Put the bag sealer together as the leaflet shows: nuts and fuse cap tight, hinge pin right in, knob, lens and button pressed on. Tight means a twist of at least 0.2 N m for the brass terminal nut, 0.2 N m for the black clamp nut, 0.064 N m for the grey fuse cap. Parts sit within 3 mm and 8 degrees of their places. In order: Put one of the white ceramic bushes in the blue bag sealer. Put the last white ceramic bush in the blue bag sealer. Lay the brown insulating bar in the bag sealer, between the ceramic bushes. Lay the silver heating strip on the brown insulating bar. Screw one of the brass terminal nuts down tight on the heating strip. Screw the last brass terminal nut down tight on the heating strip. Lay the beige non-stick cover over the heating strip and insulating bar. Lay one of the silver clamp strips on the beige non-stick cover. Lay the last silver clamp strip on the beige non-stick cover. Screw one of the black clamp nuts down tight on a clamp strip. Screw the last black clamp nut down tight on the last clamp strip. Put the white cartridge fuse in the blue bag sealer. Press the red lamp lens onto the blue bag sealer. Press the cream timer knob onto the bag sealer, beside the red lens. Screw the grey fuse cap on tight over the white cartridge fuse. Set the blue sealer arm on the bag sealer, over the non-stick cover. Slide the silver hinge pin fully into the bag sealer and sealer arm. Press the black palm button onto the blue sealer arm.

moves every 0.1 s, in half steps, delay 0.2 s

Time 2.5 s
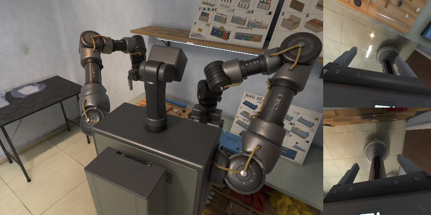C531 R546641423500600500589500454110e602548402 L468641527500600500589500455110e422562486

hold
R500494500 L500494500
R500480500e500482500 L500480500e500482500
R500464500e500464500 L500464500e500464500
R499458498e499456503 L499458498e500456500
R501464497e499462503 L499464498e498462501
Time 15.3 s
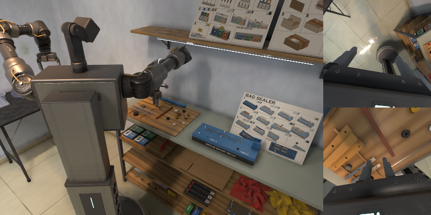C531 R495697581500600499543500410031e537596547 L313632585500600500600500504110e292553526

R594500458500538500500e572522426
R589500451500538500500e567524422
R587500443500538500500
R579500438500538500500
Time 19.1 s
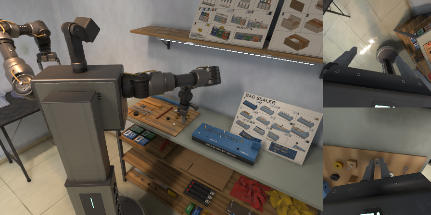C531 R540711549500600500471500404017e567608504 L313632585500600500600500504110e292553526

R562458444498520501500
R568462438500522500500
R571466439499522498500
R570470437499522498500
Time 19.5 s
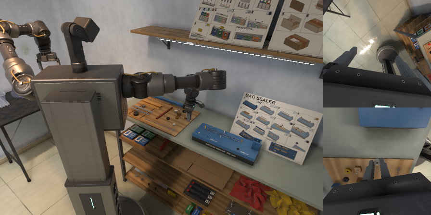C531 R553700537499600500457500410017e572608484 L313632584500600500600500504110e292553526

R564472440499522498500e501502425
R556478450499518498500e501486443
R546484460497514499500e497482460
R533490473500510500500e499488471
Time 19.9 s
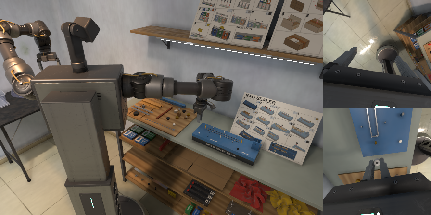C531 R567694525500600500444500417017e572609468 L313632584500600500600500504110e292553526

R518494484500506500500e498490480
R508498490e498494492
hold
hold
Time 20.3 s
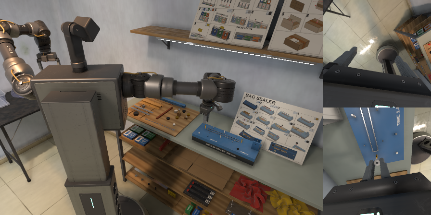C531 R572693520500600500440499420017e571607463 L313632584500600500600500504110e292553526

hold
hold
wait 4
R501508502
R501516502
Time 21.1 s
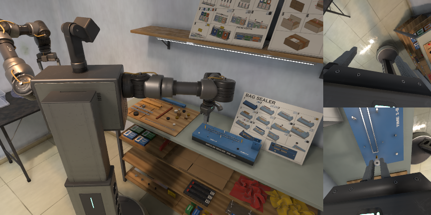C531 R572693520500600499440500420017e571607463 L313632585500600500600500504110e292553526

R501518502502502499500e501492502
R501518502e499490503
R500516500
R498514501
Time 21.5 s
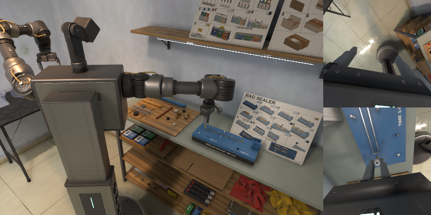C531 R572696521500600500439500421017e572606465 L313632585500600500600500504110e292553526

R500516500
R500522500
R499524498
R500522500
